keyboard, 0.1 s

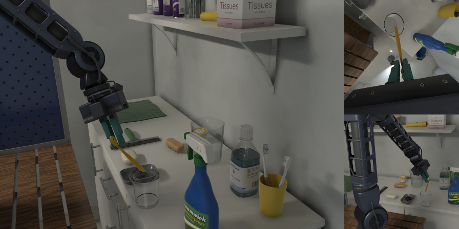R -151 357 781, 32 91 -25, 92 -36 -12, 10. Camera 586, -1 34 94, 100 3 0

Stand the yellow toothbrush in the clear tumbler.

> d3 f12 w3 x10
